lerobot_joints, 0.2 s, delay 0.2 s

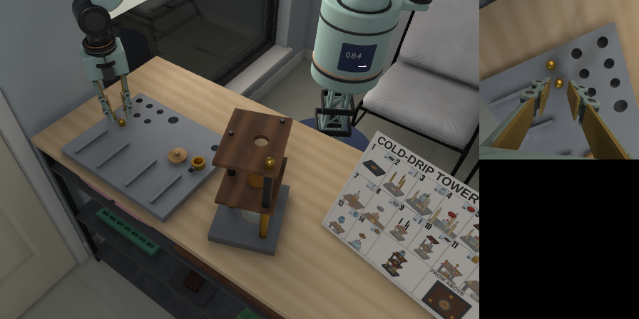R joints 59 59 77 0 44 -86, 520 -800 899, 0 0 -100, -46 89 0, 37. Torso joints 223. Base. Camera 1480 -336 1774, -67 -5 -74, -8 100 1
{"j1.pos": 58.5, "j2.pos": 59.2, "j3.pos": 77.0, "j4.pos": 0.2, "j5.pos": 43.9, "j6.pos": -86.1, "grip.pos": 21, "t1.pos": 222.8, "forward.pos": 0.0, "left.pos": 0.0, "turn_left.pos": 0.0}

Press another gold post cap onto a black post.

{"j1.pos": 58.5, "j2.pos": 60.3, "j3.pos": 77.1, "j4.pos": 0.2, "j5.pos": 42.6, "j6.pos": -86.1, "grip.pos": 21, "t1.pos": 222.8, "forward.pos": 0.1, "left.pos": 0.1, "turn_left.pos": 0.0}
